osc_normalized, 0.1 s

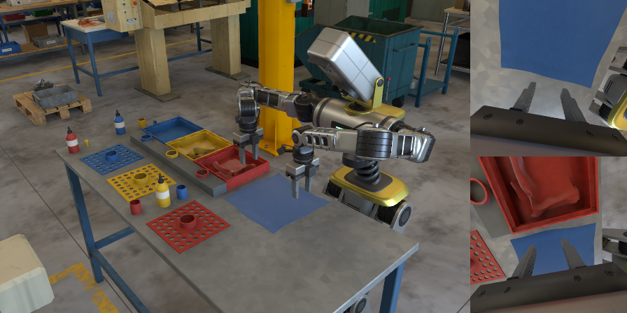R 279 -307 121, 0 0 -100, -100 3 0, 50. L 284 -30 105, -1 0 -100, -100 3 1, 50. Base. Camera 1218 782 904, -55 -69 -47, -77 64 -4

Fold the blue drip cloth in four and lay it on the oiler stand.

[-0.011, 0.048, -0.103, 0.000, 0.000, 0.000, 0.09, -0.001, -0.029, -0.089, 0.000, 0.000, 0.000, 0.10, 0.000, 0.000, 0.000]
